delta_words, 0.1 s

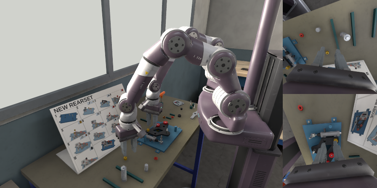R 57 526 832, 0 100 0, -88 0 47, 25. L -52 525 621, 0 100 0, -88 0 -48, 35. Base. Camera 623, 0 39 92, 100 0 0

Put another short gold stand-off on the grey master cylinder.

R right 1 up 1 away 3 tipaway 0 L left 1 away 3 B500500500
